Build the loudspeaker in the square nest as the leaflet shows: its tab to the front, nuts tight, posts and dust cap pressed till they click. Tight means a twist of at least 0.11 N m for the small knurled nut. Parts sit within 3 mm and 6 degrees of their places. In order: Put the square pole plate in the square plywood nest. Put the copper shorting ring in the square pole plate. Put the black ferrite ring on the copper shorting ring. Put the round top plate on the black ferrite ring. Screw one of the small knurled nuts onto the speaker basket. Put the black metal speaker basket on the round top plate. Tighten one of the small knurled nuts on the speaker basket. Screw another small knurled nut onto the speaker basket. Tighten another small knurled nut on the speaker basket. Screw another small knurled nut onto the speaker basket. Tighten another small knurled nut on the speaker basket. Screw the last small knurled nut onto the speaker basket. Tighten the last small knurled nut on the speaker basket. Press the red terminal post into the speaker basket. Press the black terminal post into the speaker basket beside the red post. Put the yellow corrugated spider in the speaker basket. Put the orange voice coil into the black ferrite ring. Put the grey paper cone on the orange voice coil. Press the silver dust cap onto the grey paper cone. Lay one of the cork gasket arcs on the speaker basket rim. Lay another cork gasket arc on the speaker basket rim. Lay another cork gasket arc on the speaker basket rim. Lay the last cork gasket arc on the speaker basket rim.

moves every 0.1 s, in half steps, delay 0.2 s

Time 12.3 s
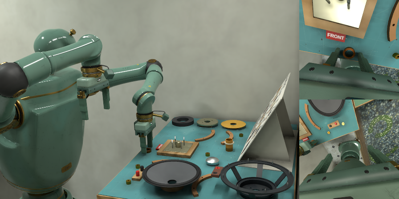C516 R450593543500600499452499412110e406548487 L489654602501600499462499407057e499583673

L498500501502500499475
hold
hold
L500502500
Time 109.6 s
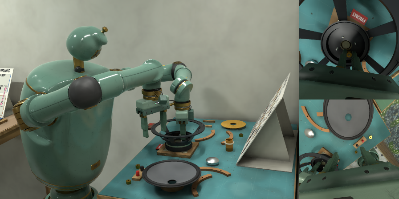C516 R498618552500600499420500439068e452562496 L527644604500600499514501599016e529588677

L500500500500528500500
L500500500499568498500
L498500501499570498500
L498500501500538500500
L498500501500510500500
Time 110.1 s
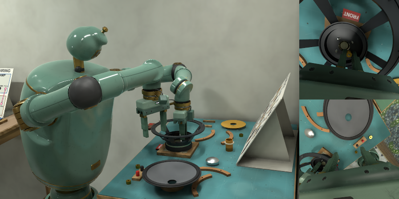C516 R498618552500600499420500439068e452562496 L527644604501600499550500587016e528590678

hold
hold
L498500501500526500500
L498500501500566500500
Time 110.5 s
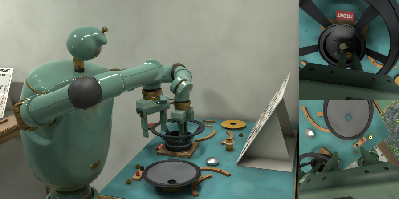C516 R498618552500600499420500439068e452562496 L527644604501600499552500585016e528590678

L500500500500570500500
L500500500500540500500
hold
hold
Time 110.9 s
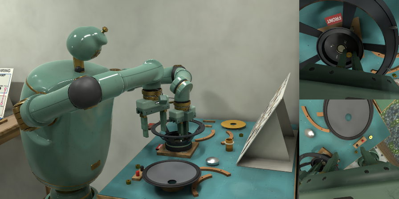C516 R498618552500600499420500439068e452562496 L527644604500600499579500561016e528592678

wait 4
L500500500500542500500
L500500500500578500500
L500500500500562500500
L498500501500524500500
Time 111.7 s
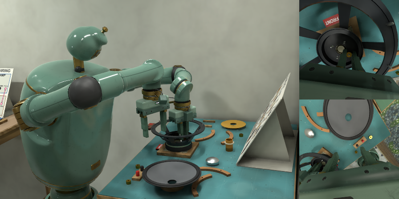C516 R498618552500600499420500439068e452562496 L528644604501600499593500537016e528593677

hold
hold
L498500501500500500514
L498500501500500500503
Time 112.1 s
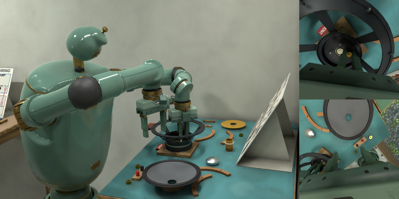C516 R498618552500600499420500439068e452562496 L528644604501600500596500527016e528594677

L501494502499498498500
L501482502500492500500
L498478501500466500500
L497484499500424500500
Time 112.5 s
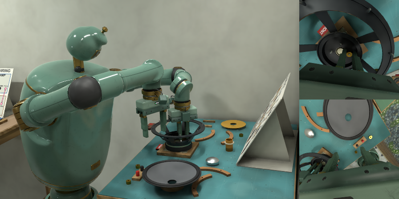C516 R498618552500600499420500439068e453562496 L528642605500600499596500529019e528593678

L497494499500396500500e500468500
L499498498500386500500
L499500498500386500500
L497502499500386500500
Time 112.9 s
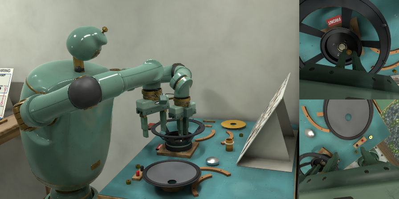C516 R498618552500600499420500439068e452562496 L527640604501600499557500582019e528587678

L499502498500386500500
L500502500500386500500
L500500500500384500500
L500500500500384500500
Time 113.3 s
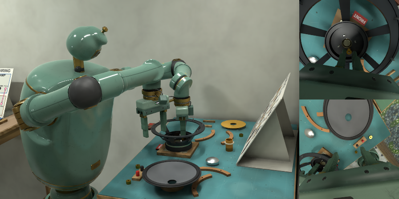C516 R498618552500600499420500439068e452562496 L527640604501600499489501599019e528583677

L499502498501386502505
L499502498501386502500
L500500500500386500500
L501500502500384500500e496472498
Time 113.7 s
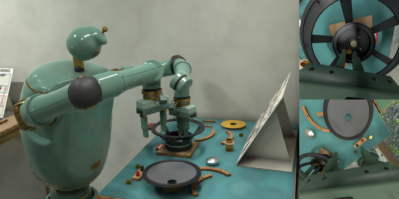C516 R498618552500600499420500439068e452562496 L527640604500600499413501549024e528579677

L500502500500384500500
L500502500500386500500
L500500500500386500500
L499500503500386500500
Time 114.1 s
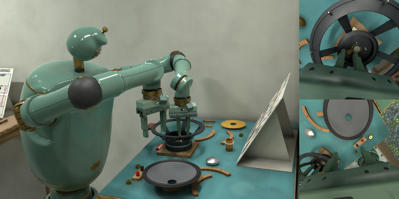C516 R498618552500600499420500439068e453562496 L528640604501600499403501478024e527573676

L499502503500386500500
L499504503500384500500
L500512500500406500500
L500522500500446500500
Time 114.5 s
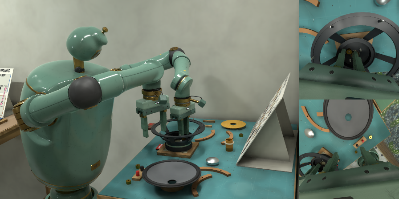C516 R498618552500600499420500439068e453562496 L528640604501600499461500408024e527569675

L500524500500478500500
L498514501
L498504501500500500477
hold
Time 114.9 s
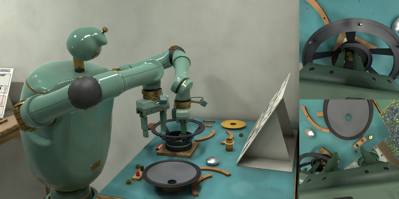C516 R498618552500600499420500439068e453562496 L528644604501600500485500401024e527569674

hold
hold
L498502501498526501500
L499502498498572501500
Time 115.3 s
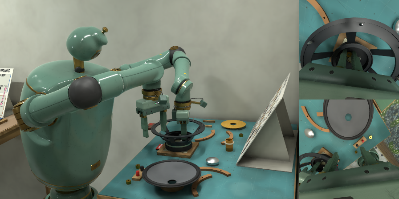C516 R498618552500600499420500439068e453562496 L528644604501600500483500401016e527569674

L499502498499608498500
L499502498499620498500e503516501
L497502499500620500500
L497502499500620500500
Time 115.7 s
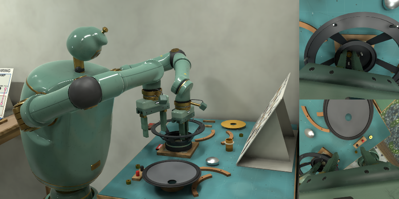C516 R498618552500600499420500439068e453562496 L528644604501600499427500431017e528573675

L497502499500620500500
L497502499500620500500
L497502502500622500500
L497502502500622500500
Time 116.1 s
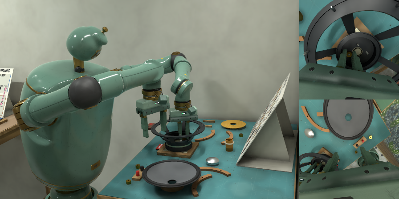C516 R498618552500600499420500439068e453562496 L528644604501600499401501511017e528577676

L498502501500622500500
L498502501500622500500
L498502501499594498500
L498502501499546498500
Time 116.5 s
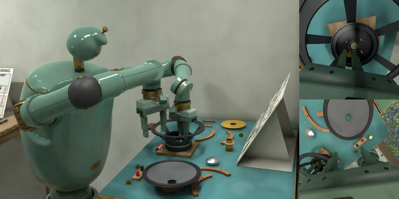C516 R498618552500600499420500439068e452562496 L527644604501600499453501588017e529582677

L498502501500514500500
hold
hold
L498502501500504500500
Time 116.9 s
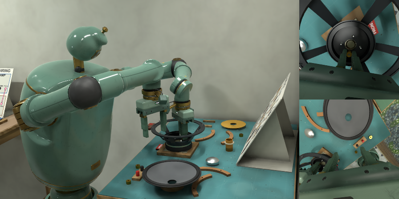C516 R498618552500600499420500439068e452562496 L527644604501600499463501593016e528583677

L498502501500508500500
L498502501500508500500
L498502501500508500500
L498502501500506500500
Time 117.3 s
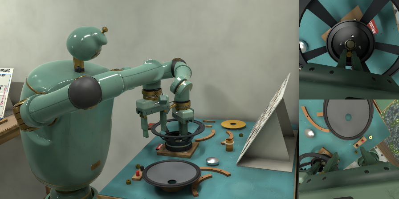C516 R498618552500600499420500439068e453562496 L527644604501600499467501594016e529584677

L500502500500506500500
hold
hold
hold
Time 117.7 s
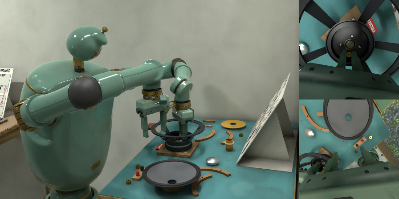C516 R498618552500600499420500439068e453562496 L527644604501600499470501595016e529584677

hold
L498504501
L498508501
L498510501
L498514501
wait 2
L498508501
L498502504
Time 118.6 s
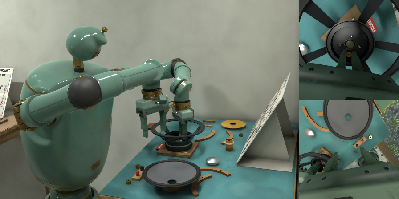C516 R498618552500600499420500439068e453562496 L527644604501600499470501595016e528584677

hold
hold
hold
hold
L498502504500500500515
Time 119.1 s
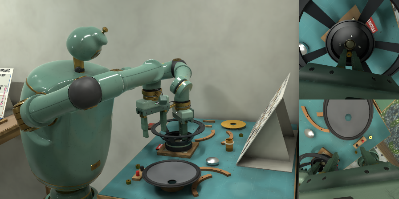C516 R498618552500600499420500440068e452562496 L527644604501600499470501595016e528584677

L498502504500500500506
hold
hold
hold
